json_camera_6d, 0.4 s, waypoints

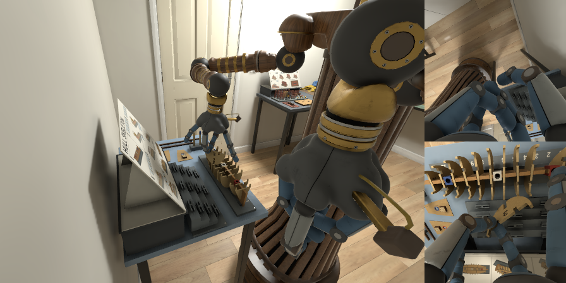R -14 33 878, -13 84 52, -46 42 -79, 0, tips 0 -10 177, 127 0 172, 0 9 178, -118 0 177. L 150 154 329, -3 87 49, -73 31 -61, 6, tips 0 18 170, -25 0 113, -1 -7 177, 15 0 151. Base. Camera 645, 4 -87 -49
{"right": {"position": [-0.014, 0.033, 0.878], "rotation": [0.879, 0.342, -0.332, -0.458, 0.416, -0.786], "gripper": 0.000, "thumb": [0.000, -0.010, 0.177], "index": [0.127, 0.000, 0.172], "middle": [0.000, 0.009, 0.178], "ring": [-0.118, 0.000, 0.177]}, "left": {"position": [0.150, 0.154, 0.329], "rotation": [0.684, 0.373, -0.627, -0.729, 0.314, -0.609], "gripper": 0.006, "thumb": [0.000, 0.018, 0.170], "index": [-0.025, 0.000, 0.113], "middle": [-0.001, -0.007, 0.177], "ring": [0.015, 0.000, 0.151]}, "base": [0.000, 0.000, 0.000]}

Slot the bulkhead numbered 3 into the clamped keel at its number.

{"right": {"position": [0.016, 0.049, 0.853], "rotation": [0.975, 0.206, -0.084, -0.175, 0.476, -0.862], "gripper": 0.000, "thumb": [0.000, 0.003, 0.170], "index": [0.130, 0.000, 0.170], "middle": [0.000, -0.012, 0.164], "ring": [-0.117, 0.000, 0.177]}, "left": {"position": [0.150, 0.154, 0.329], "rotation": [0.692, 0.370, -0.620, -0.721, 0.317, -0.617], "gripper": 0.005, "thumb": [0.000, 0.018, 0.167], "index": [-0.026, 0.000, 0.113], "middle": [0.000, -0.008, 0.177], "ring": [0.018, 0.000, 0.149]}, "base": [0.000, 0.000, 0.000]}
